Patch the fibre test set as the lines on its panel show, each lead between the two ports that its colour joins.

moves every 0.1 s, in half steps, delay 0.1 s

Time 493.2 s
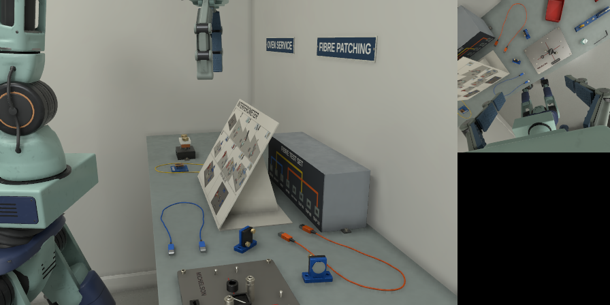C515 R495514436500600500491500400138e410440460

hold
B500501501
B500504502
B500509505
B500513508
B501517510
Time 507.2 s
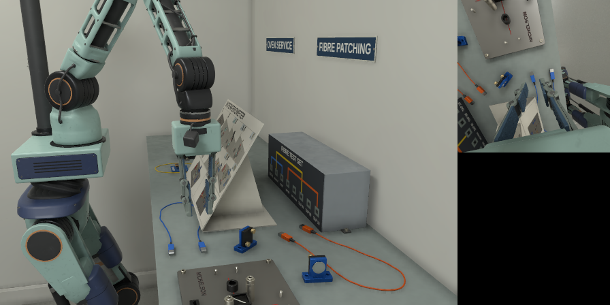C515 R485586460500600500403500478032e448458515

R504558520500500498500
R502566514
R501564508
R500552502
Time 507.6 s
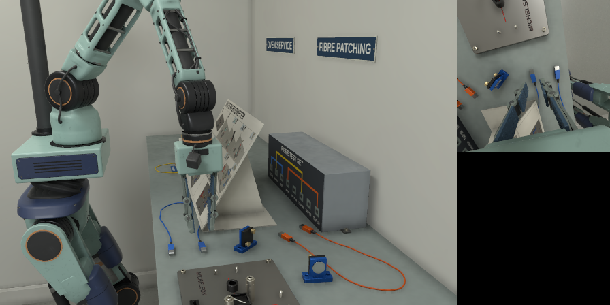C515 R485598464500600500403500478032e453462514

R500538500
R500526500
R500518500
hold
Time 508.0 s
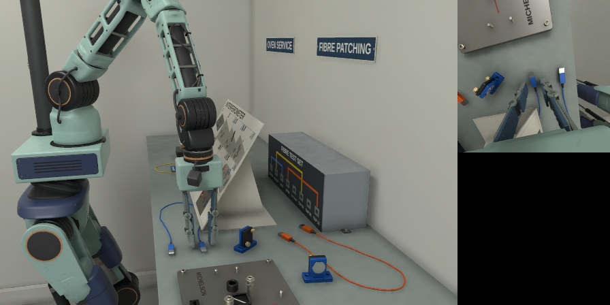C515 R485606464500600500403500478032e457467510

hold
R500500500
R500500500500500500468
hold
hold
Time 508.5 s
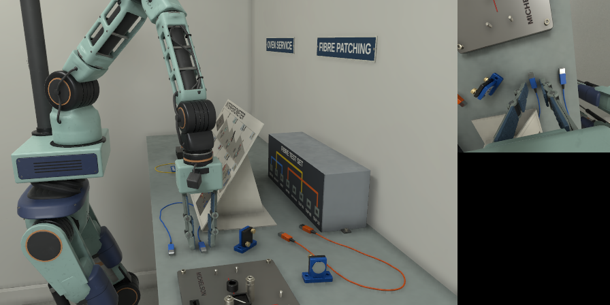C515 R485607464500600500403500478032e457467510

R500500500
hold
hold
hold
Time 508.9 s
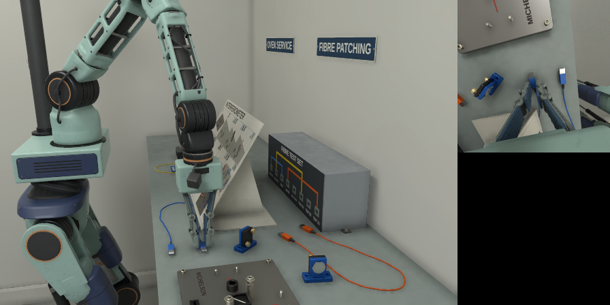C515 R485607464500600500403501478012e457467510

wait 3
R500502500
hold
hold
R500484500498498500500
R498464504498494500500
R490442515500484500500
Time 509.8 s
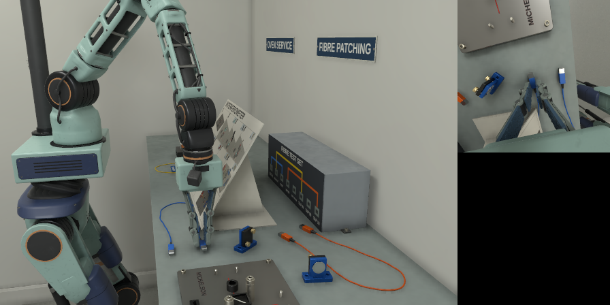C515 R486604464501600499403500476012e456466511

R481428528502476502500
R473422545500470502500
R468424556500468502500
R469426566500468502500
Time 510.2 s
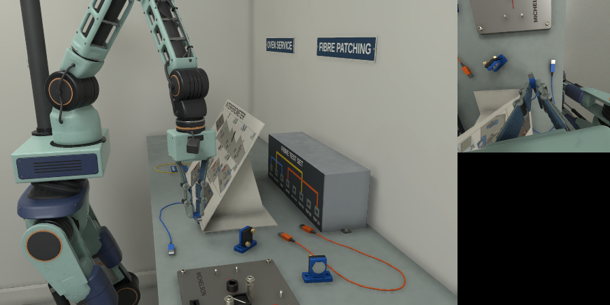C515 R481589472501600499409500458012e446456518

R472428572502468502500
R475432577502468502500
R479436579502468502500
R482440585500466502500
